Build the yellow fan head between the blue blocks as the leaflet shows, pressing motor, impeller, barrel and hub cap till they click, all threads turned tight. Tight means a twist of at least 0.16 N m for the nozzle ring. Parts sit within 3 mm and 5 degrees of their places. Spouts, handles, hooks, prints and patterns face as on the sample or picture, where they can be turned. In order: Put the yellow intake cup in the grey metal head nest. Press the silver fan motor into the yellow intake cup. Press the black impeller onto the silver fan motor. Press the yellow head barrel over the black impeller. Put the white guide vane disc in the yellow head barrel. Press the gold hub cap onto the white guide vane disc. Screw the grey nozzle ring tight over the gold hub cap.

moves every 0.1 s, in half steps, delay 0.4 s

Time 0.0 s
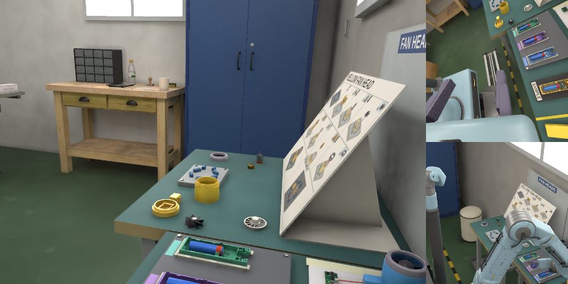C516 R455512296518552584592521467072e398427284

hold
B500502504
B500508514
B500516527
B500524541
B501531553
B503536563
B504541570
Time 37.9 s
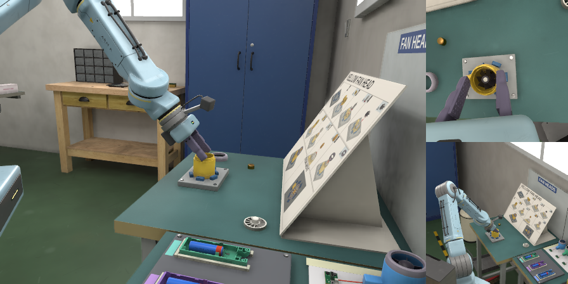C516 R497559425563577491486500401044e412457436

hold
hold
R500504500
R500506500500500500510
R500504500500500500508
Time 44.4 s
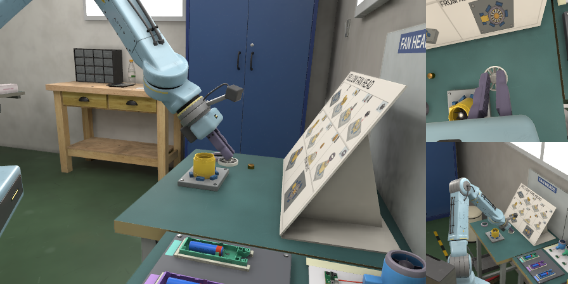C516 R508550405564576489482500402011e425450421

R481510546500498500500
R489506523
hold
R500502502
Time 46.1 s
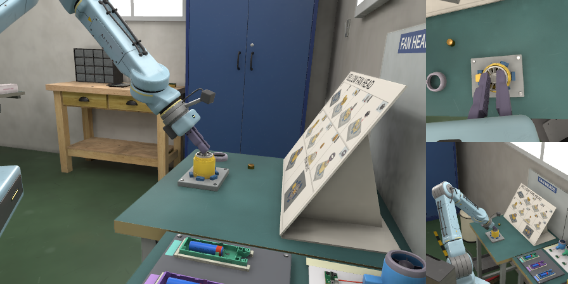C516 R497557429565576490486499401011e408458438

hold
R500502500500500500510
R500502500500500500507
hold
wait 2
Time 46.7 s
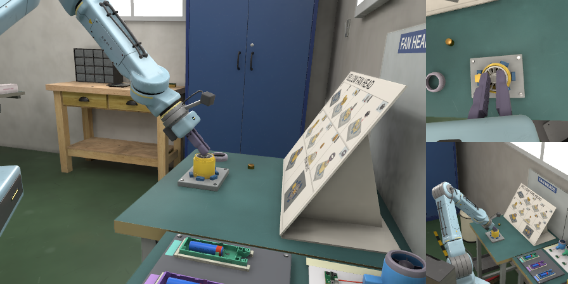C516 R497557429565576490486499401011e409459439

hold
R500494498
R500486498
R504472500
R513464507500498498500
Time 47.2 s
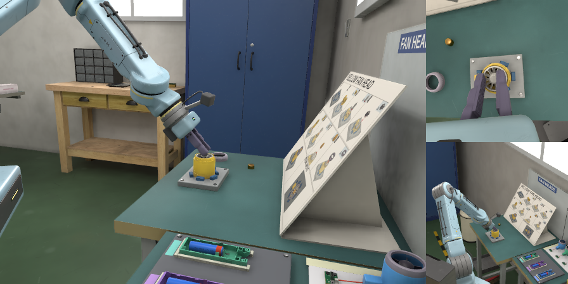C516 R497558429565576490486499401018e409459439

R535466526500496498500
R559476545500494498510
R578494557500494496500
R586512564500494496500e554550518
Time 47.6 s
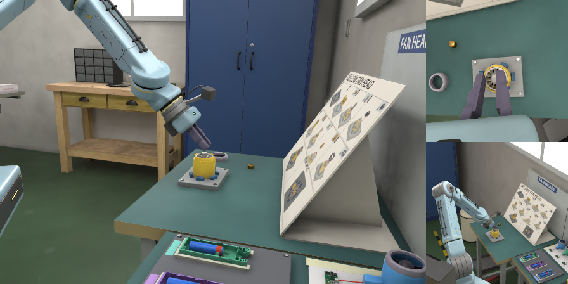C516 R498553429565575490486499401018e408457437

R585534566498494496500e560568525
R576552559500494496500e560576523
R557562545500494496500
R539566530
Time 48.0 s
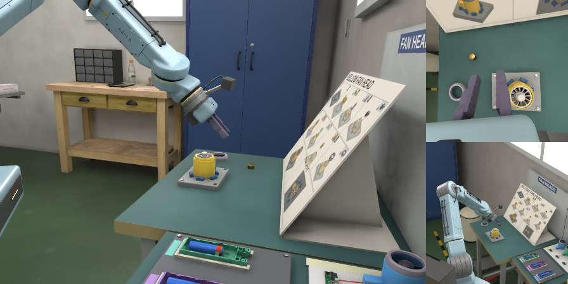C516 R512550439567574493490500401028e414458435

R518548516500496498500
R507526507
hold
hold
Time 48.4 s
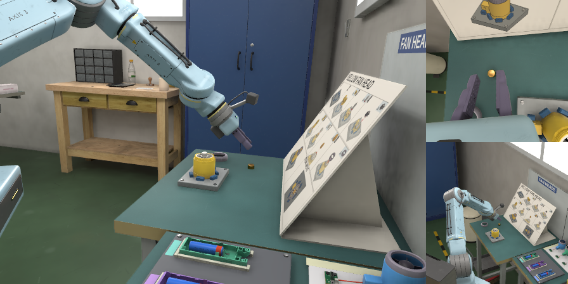C516 R526561450569572495493500400028e426473440

R500500500
hold
R500502500
R500506498
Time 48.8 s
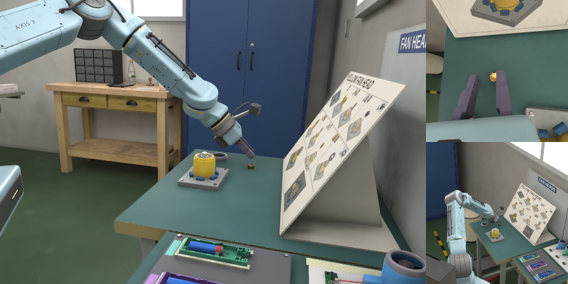C516 R528566452569572496495500400028e429479442

R502514498
R504526498
R504532500
R502526502
R500514502
R500506502
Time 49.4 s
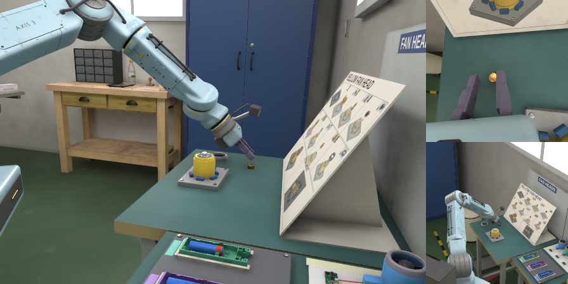C516 R528568451569572496495500400028e429480442

hold
hold
R500500500500500500480
hold
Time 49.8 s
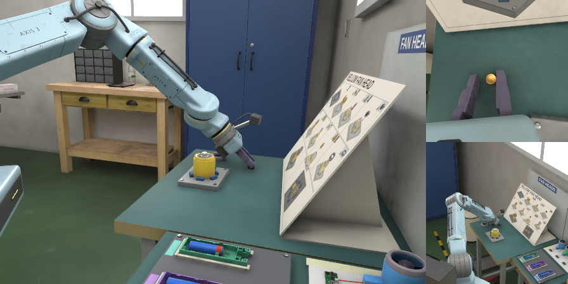C516 R529573452569572496495500400028e430485444

hold
hold
hold
hold
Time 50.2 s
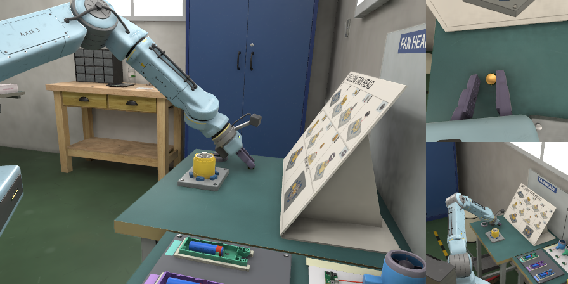C516 R529573452569572496495500400026e431485444

hold
hold
R500494500
R500486500
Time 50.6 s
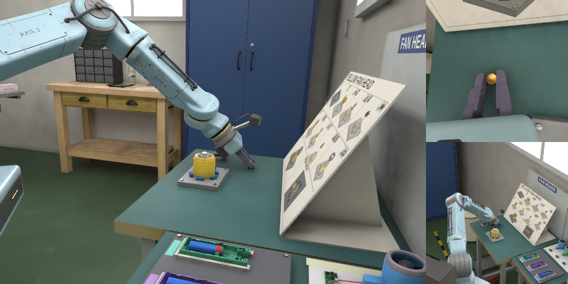C516 R529573452569572496495500400017e431485444

R498470498
R494454495
R485436488500496500500
R474424481500492500500
R459422469500490502500
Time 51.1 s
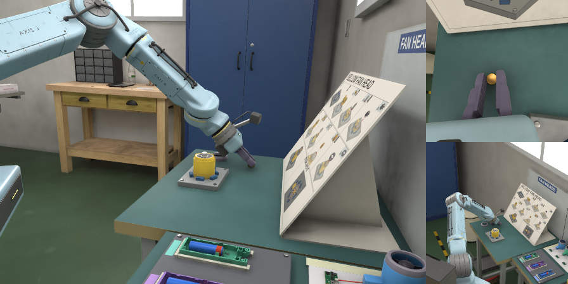C516 R529571452569572496495500400017e430484444

R448430462500488502500
R435446451500488500500
R427466446500488500500
R424488443500488500500
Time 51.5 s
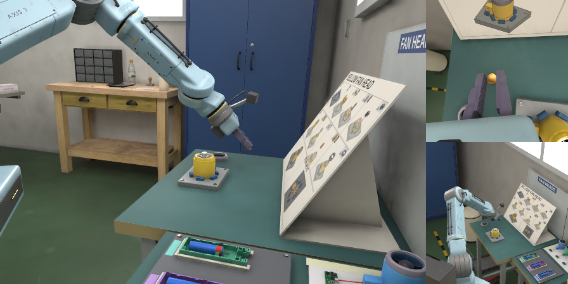C516 R524557449570572499499500400017e427472439

R426504444500488500500e471460475
R439520455500488500500
R457528467500490500500
R476526483498494500500
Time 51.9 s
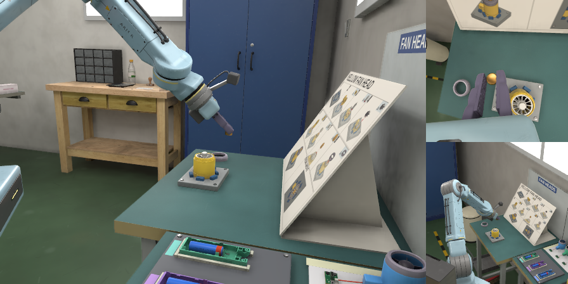C516 R510546438569572506509500400017e417454430

R491516493
hold
hold
R500500500
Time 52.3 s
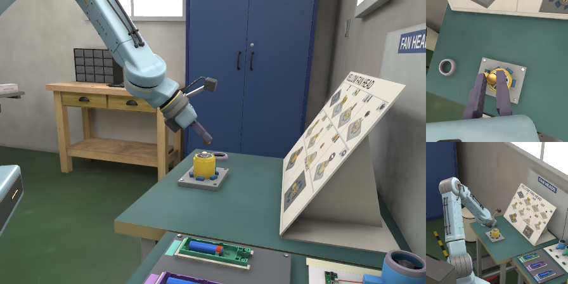C516 R498550429569572512516500401017e413449427

hold
hold
R500504500
R500508500
R500516500
